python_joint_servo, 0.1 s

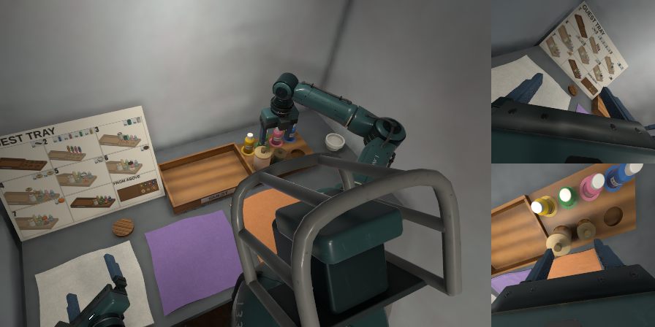R joints 59 96 -52 100 93 -96 44, 345 -533 154, 1 -1 -100, -63 -78 0, 77. L joints 3 22 -15 139 19 -56 42, 460 121 160, 87 -43 -23, -25 -81 53, 110. Torso joints 335. Base. Camera 64 221 903, 30 -60 -74, -85 -52 8
right.servo_j([1.034, 1.668, -0.916, 1.744, 1.627, -1.670, 0.772])
right.gripper.move(0.077)
left.servo_j([0.045, 0.385, -0.258, 2.427, 0.324, -0.977, 0.731])
left.gripper.move(0.110)
torso.move(0.335)
base.move(0.000, 0.000, 0.000)

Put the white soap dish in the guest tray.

right.servo_j([1.012, 1.767, -0.956, 1.712, 1.648, -1.597, 0.768])
right.gripper.move(0.096)
